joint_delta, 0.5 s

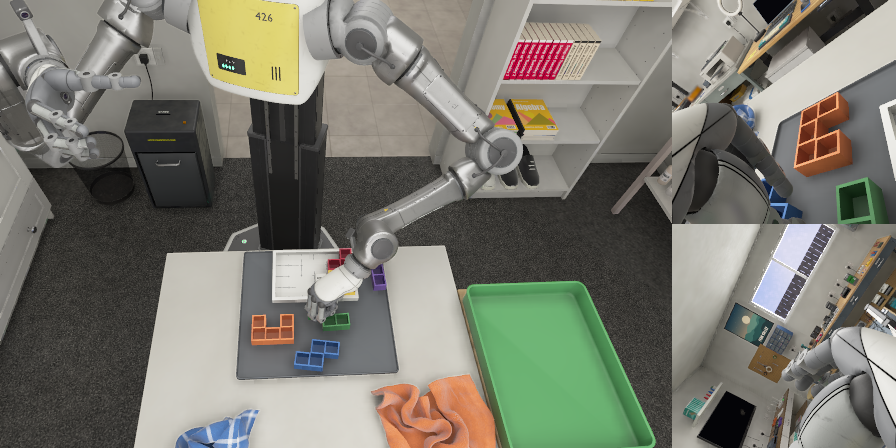R joints 43 28 -1 119 -114 55 -86, 557 -22 675, -2 99 14, 100 2 -4, 104, tips 9 -10 133, 25 112 135, 7 113 135, -11 113 131. L joints 4 62 -52 118 9 -26 29, 471 274 74, 23 -1 -97, -69 70 -17, 10, tips 15 -32 134, 16 -69 136, 7 -47 81, -11 -43 71. Torso joints 901. Base. Camera 976 371 1087, -61 -10 -79, -25 97 6

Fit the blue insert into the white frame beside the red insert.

R500500500502499501502500 L543392541394470452550501t500500500i499500500m500500500r500500500 B500500500
